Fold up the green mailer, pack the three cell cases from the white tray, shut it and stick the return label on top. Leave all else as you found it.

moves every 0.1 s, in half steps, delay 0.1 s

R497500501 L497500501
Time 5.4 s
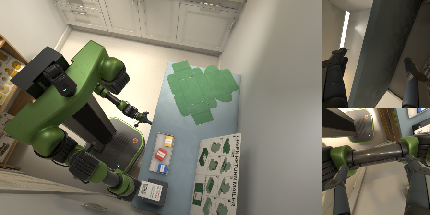C566 R419723281500600500585500447126t500425646i512574647m488574647e458749258 L484817366566437459553578467126t500575646i512426647m488426647e373797435

B495501505
B482505517
L497498503 B468509531
B459510538
B461510535
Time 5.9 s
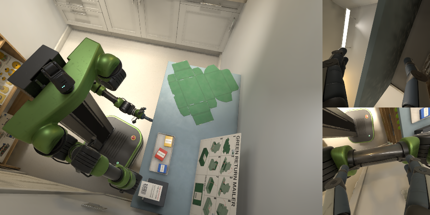C566 R417724289500600501588501452126t500425646i512574647m488574647e458748266 L477817378569438463555578470126t500575646i512426647m488426647e365796439

B473507524
hold
hold
hold
hold
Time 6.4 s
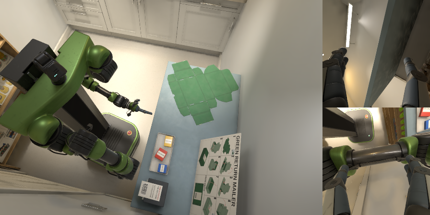C566 R415724298500600500590500457126t500425646i512574647m488574647e456749280 L469817390571438467557578473126t500575646i512426647m488426647e351797446

hold
hold
hold
hold
hold
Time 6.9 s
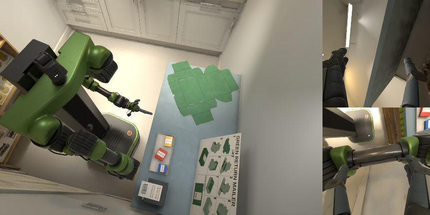C566 R414723298500600500590500457126t500425646i512574647m488574647e456749280 L469817390570437467557578473126t500575646i512426647m488426647e351797446

hold
hold
hold
R497496501 L497496501
R497492501e500492500 L498492499e500492500
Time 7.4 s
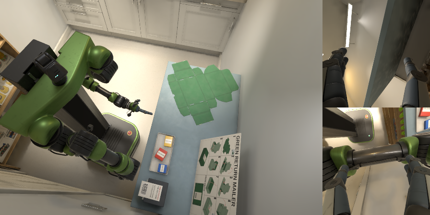C566 R414723298500600500590500457126t500425646i512574647m488574647e456749280 L469817390571437467557578473126t500575646i512426647m488426647e351797446

R497484501e500484500 L498484499e500484500
R497474501e500476500 L497474501e500474500
R497466501e500468500 L499466502e500466500
R497458501e500458500 L499458502e500458500
R497450501e500450500 L500448500e500450500
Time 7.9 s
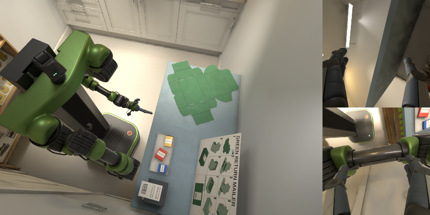C566 R414719298500600500590500457126t500425646i512574647m488574647e456745280 L469812390571437467557578473126t500575646i512426647m488426647e351793446

R497442501e500442500 L498440499e500444500
R497434501e500434500 L497432501e497438501
R497428501e501428498 L497430501e497436501
R497430501e501430498 L497432501e497436501
R497436501e500438500 L497436501e500440500
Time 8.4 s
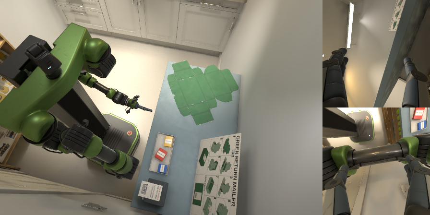C566 R414707298500600500590500457126t500425646i512574647m488574647e456734280 L469800390571437467557578473126t500575646i512426647m488426647e351782446

R497442501e500442500 L497440501e500442500
R497444501e500444500 L498442499e500444500
R497442501e500442500 L500442500e500444500
R497440501e500442500 L500440500e500444500
R497442501e500442500 L497442501e500444500
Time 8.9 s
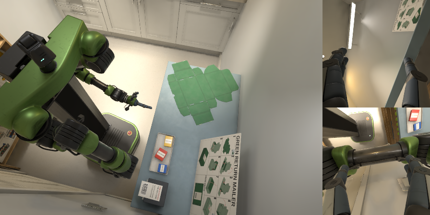C566 R414695298500600500590500457126t500425646i512574647m488574647e457722280 L469788390571437467557578473126t500575646i512426647m488426647e351771446

R497444501e500446500 L497444501e500444500
R497446501e500448500 L497446501e500444500
R497444501e500444500 L497444501e500444500
R497444501e500444500 L497442501e500444500
R497442501e500444500 L497442501e500444500
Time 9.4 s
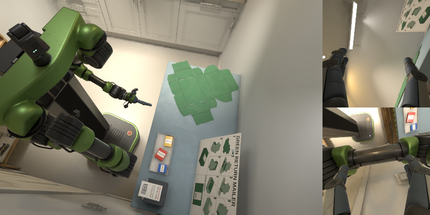C566 R415684298500600500590500457126t500425646i512574647m488574647e457711280 L469777390571437467557578473126t500575646i512426647m488426647e351760446

R497444501e500444500 L497444501e500444500
R497444501e500444500 L498444499e500446500
R497444501e500446500 L498446499e500446500
R497444501e500446500 L500444500e500446500
R496444500e500446500 L497444501e500444500
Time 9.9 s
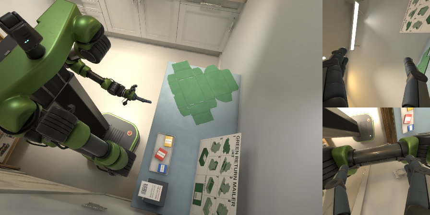C566 R415673298500600500590500457126t500425646i512574647m488574647e457700280 L469766390571437467557578473126t500575646i512426647m488426647e351749446

R496446500e500446500 L497444501e500444500
R496446500e500446500 L497446501e500444500
R497442501e500444500 L497442501e500444500
R497442501e500444500 L497442501e500444500
R497444501e500444500 L497444501e500444500
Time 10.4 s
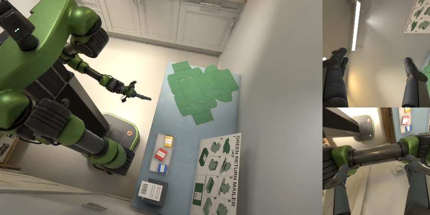C566 R414662298500600500590500457126t500425646i512574647m488574647e457689280 L469756390571437467557578473126t500575646i512426647m488426647e351738446

R497442501e500444500 L497444501e500444500
R497444501e500446500 L497444501e501444498
R497444501e500444500 L498442499e500444500
R497444501e500444500 L498442499e500444500
R497444501e500444500 L498442499e500444500
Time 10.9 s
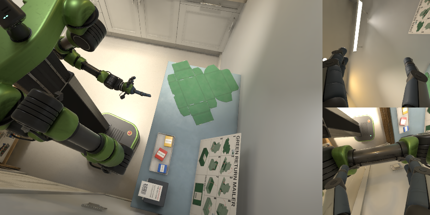C566 R415651298500600500590500457126t500425646i512574647m488574647e457678280 L469745390571437467557578473126t500575646i512426647m488426647e351727446

R497444501e500444500 L497444501e500444500
R497444501e500446500 L497446501e500444500
R496444500e500446500 L497446501e500444500
R496442500e500442500 L497442501e500444500
R496444500e500444500 L497442501e500444500
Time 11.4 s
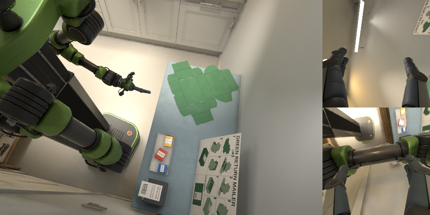C566 R415641298500600500590500457126t500425646i512574647m488574647e456667280 L469734390571437467557578473126t500575646i512426647m488426647e351716446

R497442501e500444500 L497442501e500444500
R497444501e500444500 L497444501e500444500
R497444501e500446500 L497446501e501446498
R497450501e500450500 L497450501e503448499
R497456501e499458502 L497456501e505450498
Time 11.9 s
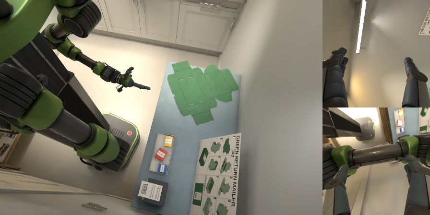C566 R415630298500600500590500457126t500425646i512574647m488574647e456656280 L469723390571437467557578473126t500575646i512426647m488426647e351705446

R497464501e499466502 L498464499e504458500
R497474503 L498472499e503470499
R495482502 L497482501e500482500
hold
L497494501
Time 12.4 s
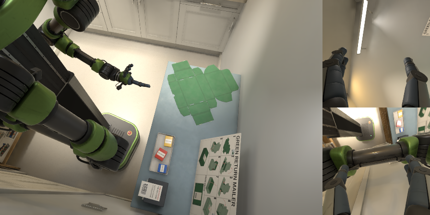C566 R415624298500600500590500457126t500425646i512574647m488574647e456650280 L469717390570437467557578473126t500575646i512426647m488426647e351697446

R497496501
hold
hold
R497494501 L497494501
R497484501e500484500 L497484501e501484498
R496470500e500470500 L497468501e501468498
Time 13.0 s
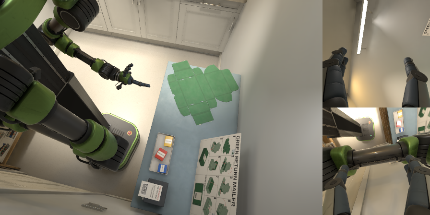C566 R415623298500600500590500457126t500425646i512574647m488574647e456649280 L469716390570437467557578473126t500575646i512426647m488426647e351697446

R496460500e500462500 L497460501e501458498
R496466500 L497464501e501464498
hold
R497490501
hold
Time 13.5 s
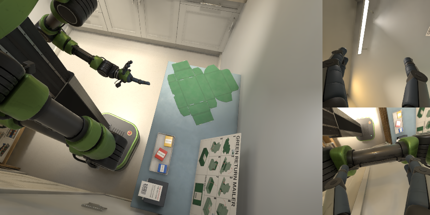C566 R414618298500600500590500457126t500425646i512574647m488574647e456643280 L469711390571437467557578473126t500575646i512426647m488426647e351691446

hold
hold
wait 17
B500502501
B502508504
B506519508
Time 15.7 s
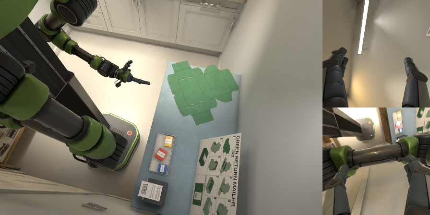C566 R415617298500600500591500458126t500425646i512574647m488574647e456643280 L469710390571437467557578473126t500575646i512426647m488426647e351690446

B510531513
B512542518
B514550523
B516557526
R500498506 B517561527
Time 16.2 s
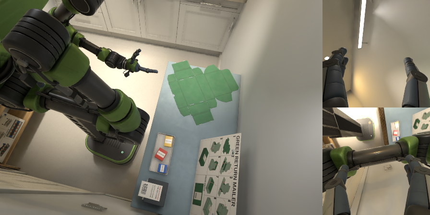C566 R433617316500600500593500463126t500425646i512574647m488574647e473643300 L482710411573437471558578477126t500575646i512426647m488426647e359690458

B517563527
B517561527
B517558527
B515553525
B513547521
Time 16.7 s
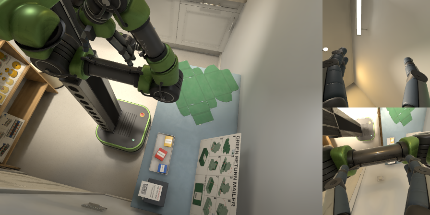C566 R460617349500600500596500473126t500425646i512574647m488574647e501642334 L499710448575437479560578483126t500575646i512426647m488426647e372690482

B511538516
B508527512
B504515507
hold
hold
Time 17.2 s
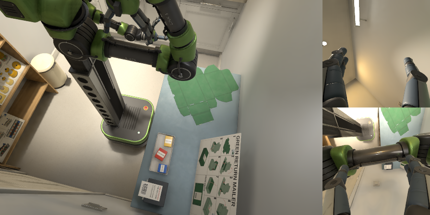C566 R471617366499600500597500477126t500425646i512574647m488574647e515642354 L506711467576438482561578485126t500575646i512426647m488426647e378690495

hold
hold
hold
hold
hold
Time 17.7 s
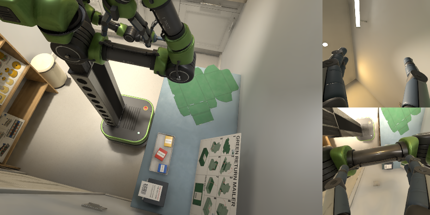C566 R470617363500600500597500477126t500425646i512574647m488574647e515643355 L505710465576437482561578486126t500575646i512426647m488426647e378690495

hold
hold
hold
hold
hold
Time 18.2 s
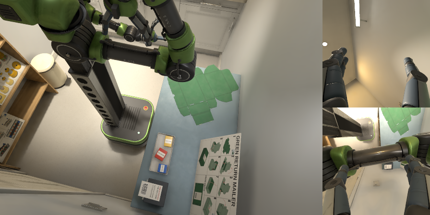C566 R470617364500600500597500477126t500425646i512574647m488574647e515643355 L505710465576437482561578486126t500575646i512426647m488426647e378690495

hold
hold
hold
R495500502501500503500
R492504505504500506500
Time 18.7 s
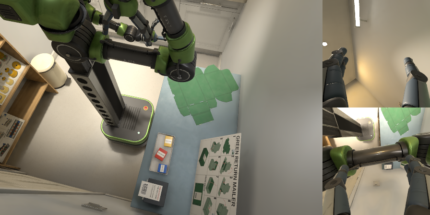C566 R471617364500600500597500477126t500425646i512574647m488574647e515643355 L505710465576437482561578486126t500575646i512426647m488426647e378690495

R488506508507500511500
R486508514510500514500
R485508518514500520500
R484508522516500525500
R480506525518502532500
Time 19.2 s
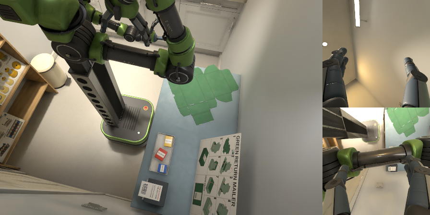C566 R469619366491599506597510477126t500425646i512574647m488574647e514646355 L505710465576437482561578486126t500575646i512426647m488426647e378690495

R478504526518506539500
R478500526520508544500
R480496527520512550500
R483490528522514557500
R487484529521516563500
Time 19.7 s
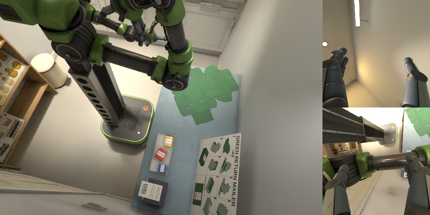C566 R464619372464591519589540476126t500425646i512574647m488574647e511658355 L505710465576437482561578486126t500575646i512426647m488426647e378690495

R495476530524516568500
R503470531524518573500
R516466532527520578500
R529464530527522582500
R545464527530524586500
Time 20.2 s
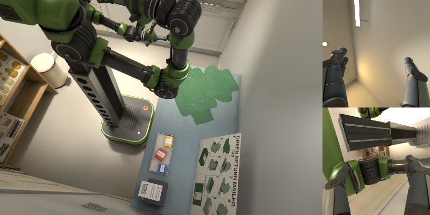C566 R464613378430560538556580477126t500425646i512574647m488574647e503676355 L505710465576437482561578486126t500575646i512426647m488426647e378690495

R563464525531526588500
R582470520532528593500
R603480515533530595500
R621496506534532598500
R639514498534534600500
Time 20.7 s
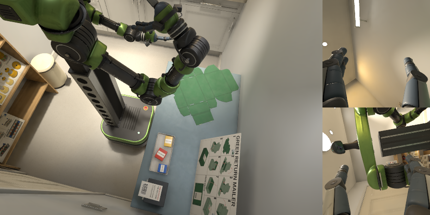C566 R479605383419501559495600492126t500425646i512574647m488574647e488697357 L505710465576437482561578486126t500575646i512426647m488426647e378690495

R653538490535538600500
R663564479535540602500
R669596470534542604500
R668628462532544605500
R660664452532546605500
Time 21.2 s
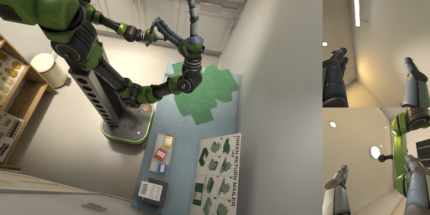C566 R512614380458440568435572523126t500425646i512574647m488574647e463715361 L505710465576437482561578486126t500575646i512426647m488426647e378690495

R646698445529548607500
R625732439527550606500
R596762437523552606500
R565786434521554606500
R526806435517554604500
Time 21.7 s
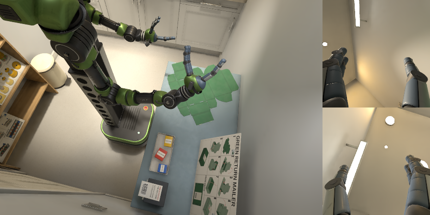C566 R540656368532424556418508557126t500425646i512574647m488574647e432724369 L505710465576437482561578486126t500575646i512426647m488426647e378690495

R487820436513554605500
R450830443504556606500
R438810460483556605500
R456754482456550597500
R494678504433536584500
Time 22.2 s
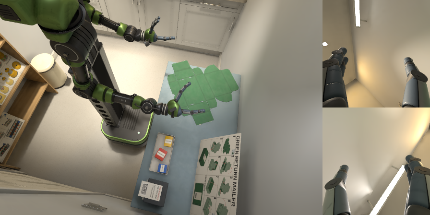C566 R538718356590468530459460582126t500425646i512574647m488574647e400721378 L505710465576437482561578486126t500575646i512426647m488426647e378690495

R529608519420520573500
R547564528416510565500
R548538531420504560500
R539524533425502558500
R526514533430500557500
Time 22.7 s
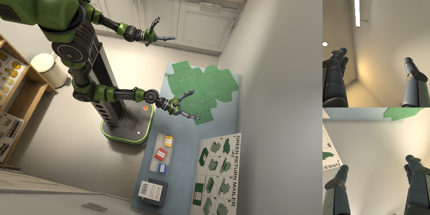C566 R543740360595526518482497598126t500425646i512574647m488574647e400721373 L505710465576437482561578486126t500575646i512426647m488426647e378690495

R514510533436500558500
R501510526446502559500
R491512518460506558500
R483516506472510558500
R477520498488514555500
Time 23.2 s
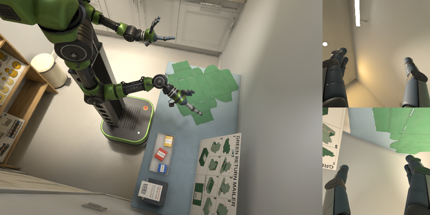C566 R545743365577564499479527594126t500425646i512574647m488574647e412724370 L505710465576437482561578486126t500575646i512426647m488426647e378690495

R473524492500516553500
R472526490510518548500
R469526491515518546500
R470522493519516541500
R471518498520514537500
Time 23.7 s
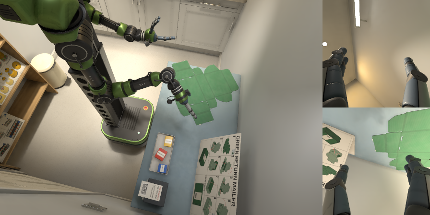C566 R539748363551586493482518597126t500425646i512574647m488574647e423724371 L505710465576437482561578486126t500575646i512426647m488426647e378690495

R474514501519512535500
R475510504519510530500
R477506504516508527500
R480502508513506522500
R485500507510504519500
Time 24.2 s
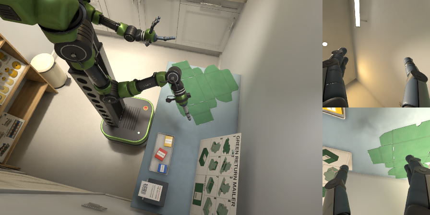C566 R533751363531595502487503599126t500425646i512574647m488574647e431724372 L505710465576437482561578486126t500575646i512426647m488426647e378690495

R488500504510502514500
R490500503
hold
hold
hold
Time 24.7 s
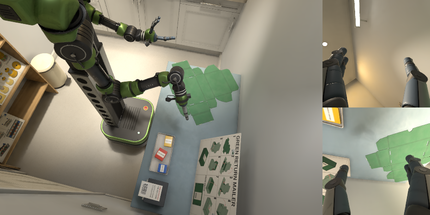C566 R531751364524597506488497599126t500425646i512574647m488574647e434724372 L505710465576437482561578486126t500575646i512426647m488426647e378690495

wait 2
R512508502t500507500i500494500m500494500 L528528493503500514500t500494500i500506500m500506500
R525518503t500512500i500488500m500488500 L559558485506500525500t500488500i500512500m500512500
R535526504t500511500i500489500m500489500 L584584480510500538500t500489500i500511500m500511500
R537532503t500511499i500490499m500490499 L594594477510500542500t500489499i500510499m500510499
R539532504t500511500i500489500m500489500 L596598478511500547500t500489500i500511500m500511500
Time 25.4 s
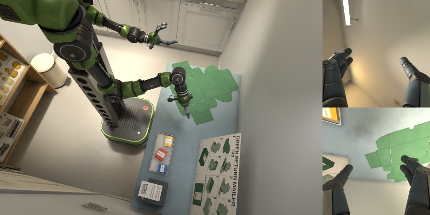C566 R535754365524597506488497599108t500437646i512562647m488562647e436723372 L514719463583448480550586488109t500564646i512438647m488438647e382695495

R540532502t500511500i500489500m500489500 L591598478512500547500t500489500i500511500m500511500
R537530503t500512500i500488500m500488500 L582592475517502547500t500488500i500512500m500512500
R537530503t500502500i500499500m500499500 L571586471525506543500t500499500i500501500m500501500
R537530503t500512500i500491500m500491500 L557576466531510537500t500492500i500506500m500506500
R537528503t500504500i500495500m500495500 L545566463538514531500t500497500i500503500m500503500
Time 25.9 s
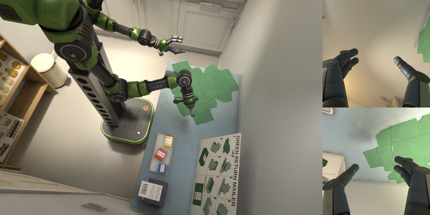C566 R543761365524597506488497599083t500450646i512550647m488550647e442722373 L531739458594478475523597498083t500551646i512450647m488450647e394706492

R526520503t500511500i500491500m500491500 L535558464540518525500i500504500m500504500
Rt500499500i500499500m500499500 L528552465542520520500t500496500i500503500m500503500
L523546468542520518500t500486498i500511499m500511499
L520544469542520518500t500497500i500502500m500502500
L517542472542520518500t500502500
